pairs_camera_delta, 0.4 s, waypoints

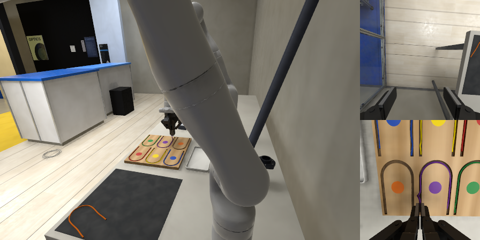R -44 67 1074, 5 93 37, -97 -5 25, 2. L -318 242 228, 4 93 36, 21 -36 91, 85. Camera 524, -4 -93 -36

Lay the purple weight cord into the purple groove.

R: position x=+8 y=+18 z=+35 rotation rx=-0.2 ry=-0.2 rz=+0.4 grip=-1 | L: position x=+0 y=+0 z=+0
